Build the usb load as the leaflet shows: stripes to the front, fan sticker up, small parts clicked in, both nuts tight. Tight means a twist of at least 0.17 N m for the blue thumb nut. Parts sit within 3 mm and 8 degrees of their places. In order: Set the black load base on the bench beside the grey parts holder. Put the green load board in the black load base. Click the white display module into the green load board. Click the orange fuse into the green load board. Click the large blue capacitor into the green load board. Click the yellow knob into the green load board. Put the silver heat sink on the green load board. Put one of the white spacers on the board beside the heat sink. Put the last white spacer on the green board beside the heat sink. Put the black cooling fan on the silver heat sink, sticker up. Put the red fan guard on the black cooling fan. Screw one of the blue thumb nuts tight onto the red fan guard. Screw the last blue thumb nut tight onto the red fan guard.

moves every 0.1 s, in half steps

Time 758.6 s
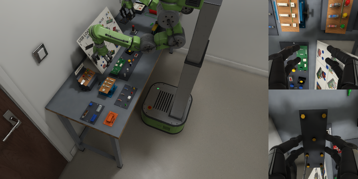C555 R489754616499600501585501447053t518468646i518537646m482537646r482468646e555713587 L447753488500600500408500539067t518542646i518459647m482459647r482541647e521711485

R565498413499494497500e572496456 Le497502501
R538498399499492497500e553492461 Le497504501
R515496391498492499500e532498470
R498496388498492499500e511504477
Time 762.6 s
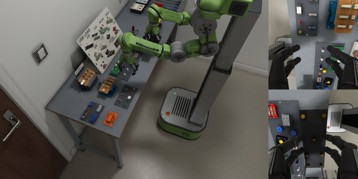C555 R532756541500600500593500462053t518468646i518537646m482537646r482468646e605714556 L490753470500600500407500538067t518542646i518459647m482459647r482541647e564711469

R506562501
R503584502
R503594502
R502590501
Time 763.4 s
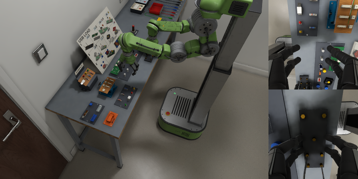C555 R533783541500600500593500462053t518468646i518537646m482537646r482468646e608727556 L490753470500600500407500538067t518542646i518459647m482459647r482541647e565711469

hold
R502500501
hold
hold
R502496501
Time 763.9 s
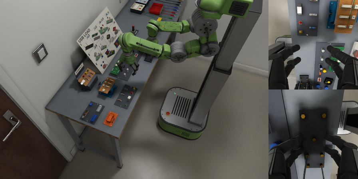C555 R532783541500600500593500462053t518468646i518537646m482537646r482468646e608727556 L490753470500600500407500538067t518542646i518459647m482459647r482541647e564711469

hold
hold
hold
R502496501500500500500
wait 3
R503498499t500528491i500458485m500458485r500540484
Rt500508498i500486498m500486498r500513497
Rt500499500i500500501m500500501r500500501
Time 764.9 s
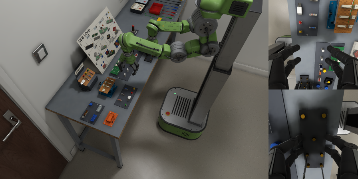C555 R532783541500600500593500462055t518466646i518538646m482538646r482466646e608727556 L490753470500600500407500538067t518542646i518459647m482459647r482541647e564711469

Rt500499500i500501500m500501500r500499500
Rt500499500i500502500m500502500r500499500
Rt500499500i500502500m500502500r500499500
Rt500494500i500505500m500505500r500493500
R503500502t500490500i500507500m500507500r500489500
Rt500493500i500505500m500505500r500488500
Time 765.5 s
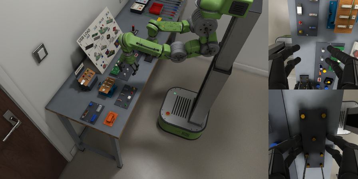C555 R532783541500600500593500462068t518460646i518543647m482544647r482460646e608727556 L490753470500600500407500538067t518542646i518459647m482459647r482541647e564711469

Ri500501500m500501500r500491500
R502498501r500494500 L501500503
R502486501m500498500 L497504512
R502468501i500499500r500501500 L492510525
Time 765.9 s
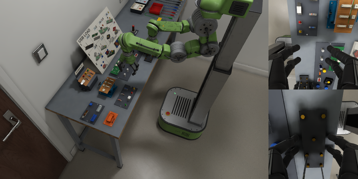C555 R533782541500600500593500462072t518457646i518545647m482545647r482451646e608727556 L490753471500600500407500538067t518542646i518459647m482459647r482541647e564712469

R502442501m500499500r500504500 L480522546
R502422501 L472530564
R501412505r500503500 L466538578
R499414518t500504500i500497500m500497500r500503500 L463540583
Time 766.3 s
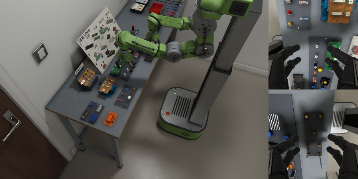C555 R532768541500600500593500462072t518457646i518544647m482544647r482455646e607722556 L484759483501600500407501538067t518542646i518459647m482459647r482541647e558715472

R498426543500498500500t500505500i500495500m500495500r500505500 L460540583
R495442569500494500500t500505500i500495500m500495500r500505500 L463538583
R492464593501492498500t500505500i500495500m500495500r500505500 L465538579
R491482606501492498500t500505500i500495500m500495500r500505500 L469534572
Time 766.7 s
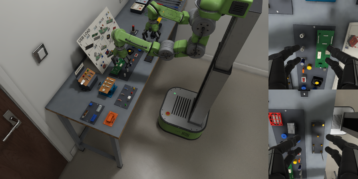C555 R531756554500600500594500466061t518462646i518539647m482539647r482460646e605715559 L476768499501600500407501538067t518542646i518459647m482459647r482541647e549717479

R491492611500492500500t500505500i500495500m500495500r500505500 L475526555
R489494610502490501500t500504500i500495500m500495500r500505500 L484514535
R489494610502490501500t500504500i500495500m500495500r500505500 L495506516
R495494608502490501500t500504500i500495500m500495500r500505500
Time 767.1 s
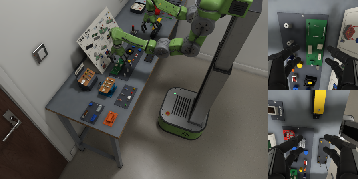C555 R528755576500600499596500472050t518468646i518534647m482533647r482466646e602712564 L472772508500600500407500538067t518542646i518459647m482459647r482541647e545717483

R505492607502492501500t500504500i500495500m500495500r500505500
R516492607503492499500t500504500i500495500m500495500r500505500 L501496498
R535494602503490499500t500504500i500495500m500495500r500505500
R550494597502490501500t500504500i500495500m500495500r500505500
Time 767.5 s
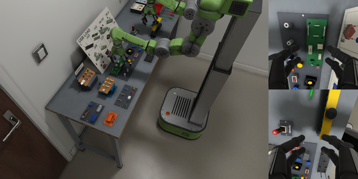C555 R531754598500600499598500478039t518473646i518528647m482528647r482471647e601710570 L472772508500600500407500538067t518542646i518459647m482459647r482541647e545717483

R560494591502492501500t500504500i500495500m500495500r500505500
R559494581502492501500t500504500i500495500m500495500r500505500
R545496559501494498500t500504500i500495500m500495500r500505500
R528496535501496498500t500504500i500495500m500495500r500505500
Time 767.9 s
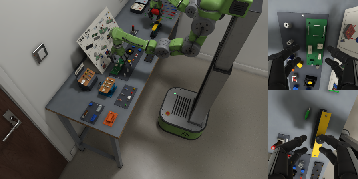C555 R542753615500600499599500483028t518478646i518522647m482522647r482477646e605708573 L473772508500600500407500538067t518542646i518459647m482459647r482541647e545717483

R513498517t500504500i500495500m500495500r500505500
Rt500504500i500495500m500495500r500505500
Rt500504500i500495500m500495500r500505500
Rt500504501i500495500m500495500r500505500
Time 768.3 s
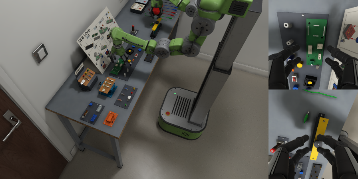C555 R544753617500600500599500484017t518483646i518516647m482516647r482483647e605708574 L472772508500600500407500538067t518542646i518459647m482459647r482541647e545717483

Rt500504501i500495500m500495500r500505500
Rt500504500i500495500m500495500r500505500
Rt500506500i500495500m500494500r500505500
Rt500506500i500494500m500494500r500505500
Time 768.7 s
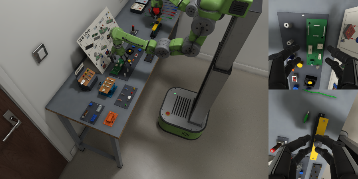C555 R544753617500600500599500484006t518488647i518511647m482510647r482489647e605708574 L472772508500600500407500538067t518542646i518459647m482459647r482541647e545717483

Rt500505500i500494500m500494500r500505500
Rt500505500i500495500r500505500 L501502498
Rt500502499i500497499m500497499r500502499 L497512498500502500500
Rt500513493i500481490m500481490r500518491 L494524499
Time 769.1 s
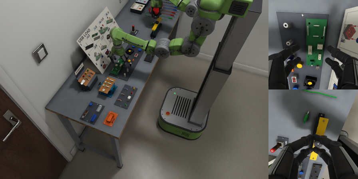C555 R544753617500600500599500484000t518493647i518507647m482506647r482492647e605708574 L472773508500600500408500538067t518542646i518459647m482459647r482541647e545717483

Rt500515493i500479489m500479489r500520490 L494536499
Rt500507498i500490496m500490496r500509497 L497542498500502500500
Rt500503499i500495498m500495498r500504498 L499534497
Ri500495498m500496498r500504498 L501522498
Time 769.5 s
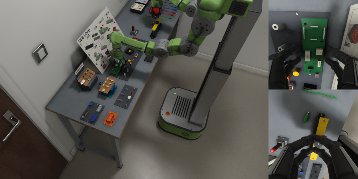C555 R544753617500600500599500484000t518494647i518506647m482505647r482493647e605708574 L471781507501600500408501539067t518542646i518459647m482459647r482541647e544719483

Rt500503498
Rt500503498
Ri500495497 Lt500499500i500501500m500501500r500499500
Rr500504498 Lt500495500i500505500m500505500r500495500
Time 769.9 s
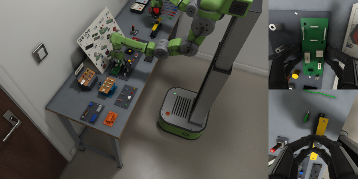C555 R544753617500600500599500484000t518493646i518506647m482505647r482493646e605708574 L471782507500600500408500539066t518541646i518459647m482459647r482541647e544719483

hold
Rt500503498 Lt500495500i500505500m500505500r500495500
Ri500496498 Lt500495500i500505500m500505500r500495500
Lt500499500i500501500m500501500r500499500
Rm500496498 Lt500497500i500505499m500505499r500495499
Rt500502499
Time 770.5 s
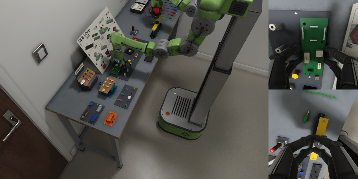C555 R544753617500600500599500484000t518494646i518506646m482505647r482492646e605708574 L471782507500600500408500539056t518536646i518464647m482464647r482536647e544719483

Lt500496499i500506499m500506499r500494499
Rr500504498
hold
Lt500497500
L503488499
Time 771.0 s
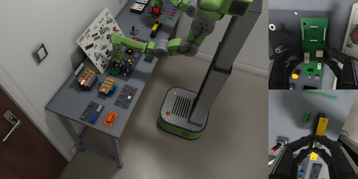C555 R544753617500600500599500484000t518493646i518506646m482505646r482492646e605708574 L471782507500600500408500539055t518535646i518465646m482465646r482535646e544719483

L503474499
L510456506
L523446516
L544450535
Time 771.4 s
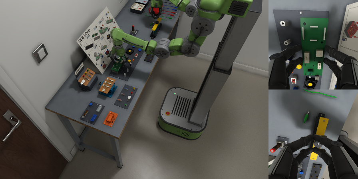C555 R544753617500600500599500484000t518493646i518506646m482505646r482492646e605708574 L473773510500600500408500539055t518535647i518465646m482465646r482535646e546718483

L564466554
Rm500497498r500503499 L579480567
L581484571
L584486570
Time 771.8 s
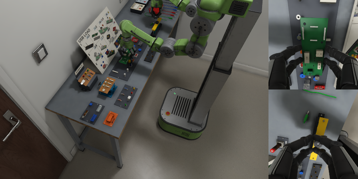C555 R544753617500600500599500484000t518493646i518506646m482505646r482492646e605708574 L489768523499600500408499539055t518535647i518465646m482465646r482535646e555719486

Rr500503498 L584486570
L582486569501498498500
L582486569
Rr500503499 L581486568
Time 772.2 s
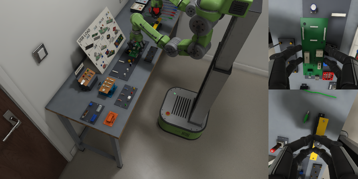C555 R544753617500600500599500484000t518493646i518506646m482505646r482492645e605708574 L506766538499600500408500538055t518535647i518465646m482465646r482535646e563721489

L578486564
L564488554
L544492535
L524496519
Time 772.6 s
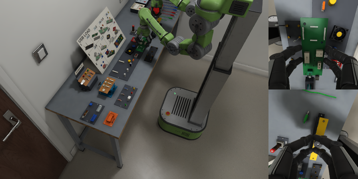C555 R544753617500600500599500484000t518493646i518506646m482505646r482492646e605708574 L517764548500600500408500538055t518535647i518465646m482465646r482535646e567721492

hold
L501498498
hold
hold
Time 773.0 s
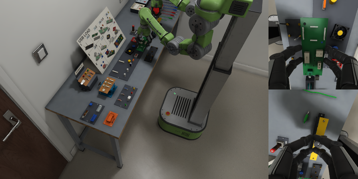C555 R544753617500600500599500484000t518493646i518506646m482505646r482492646e605708574 L517764548500600500408500538055t518535647i518465646m482465646r482535646e567720492

Rt500502499r500504499
hold
hold
Ri500497499 L500498496
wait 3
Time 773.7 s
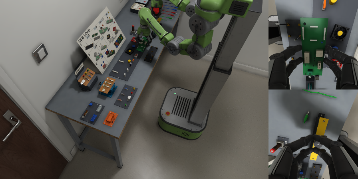C555 R544753617500600500599500484000t518493646i518506646m482506646r482493646e605708574 L517764548500600500408500538055t518535647i518465646m482465646r482535646e567720492

L517500491
L534500485
L553498477
L561498475
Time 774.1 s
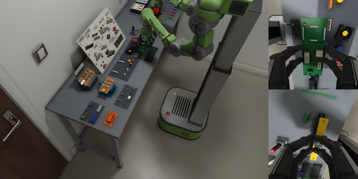C555 R544753617500600500599500484000t518493646i518506646m482506646r482493646e605708574 L523764545500600500408500538055t518535647i518465646m482465646r482535646e571722488

L560502473500498500500
L553506477
L531512486
L513518494
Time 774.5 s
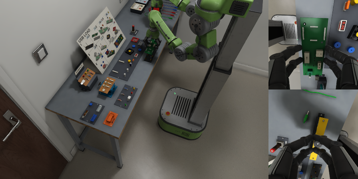C555 R544753617500600500599500484000t518493646i518506646m482506646r482493646e605708574 L533765541500600501407499538055t518535647i518465646m482465646r482535646e578724482

L501520498
L500516500
L501508498
Ri500496498
